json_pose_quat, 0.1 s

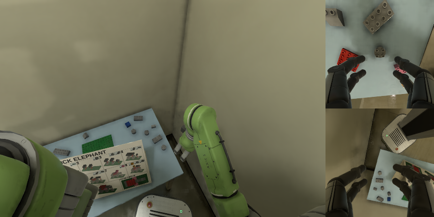R 344 -52 313, 0 0 -100, -77 63 0, 60, tips 18 -38 146, 18 37 147, -18 37 147, -18 -38 147. L 85 646 58, -8 -5 -100, 41 -91 1, 64, tips 18 40 147, 18 -40 147, -18 -40 147, -18 40 147. Base. Camera 102 16 931, 57 10 -81, 17 -99 0
{"right": {"position": [0.344, -0.052, 0.313], "rotation": [0.001, 0.428, -0.904, 0.000], "gripper": 0.060, "thumb": [0.018, -0.038, 0.146], "index": [0.018, 0.037, 0.147], "middle": [-0.018, 0.037, 0.147], "ring": [-0.018, -0.038, 0.147]}, "left": {"position": [0.085, 0.646, 0.058], "rotation": [0.014, 0.977, 0.207, -0.044], "gripper": 0.064, "thumb": [0.018, 0.040, 0.147], "index": [0.018, -0.040, 0.147], "middle": [-0.018, -0.040, 0.147], "ring": [-0.018, 0.040, 0.147]}, "base": [0.000, 0.000, 0.000]}

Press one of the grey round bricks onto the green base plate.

{"right": {"position": [0.344, -0.053, 0.312], "thumb": [0.018, -0.039, 0.147], "index": [0.018, 0.038, 0.147], "middle": [-0.018, 0.038, 0.147]}, "left": {"position": [0.085, 0.646, 0.056], "rotation": [0.011, 0.977, 0.207, -0.043], "gripper": 0.065, "index": [0.018, -0.041, 0.147], "middle": [-0.018, -0.041, 0.147], "ring": [-0.018, 0.041, 0.147]}}
